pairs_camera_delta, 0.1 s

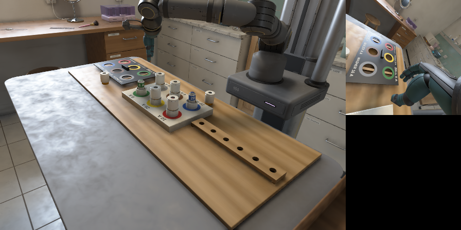R -87 -219 895, -5 86 51, 0 -52 86, 42, tips 12 12 104, 20 67 105, 6 67 105. Base. Camera 408, 4 -86 -52

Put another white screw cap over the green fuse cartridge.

position x=+0 y=+0 z=+0 grip=-1 thumb thumb_x=+0 thumb_y=-1 thumb_z=+0 index index_x=+0 index_y=+0 index_z=+0 middle middle_x=+0 middle_y=+1 middle_z=+0 | base forward=-7 left=-54 turn_left=-0.1
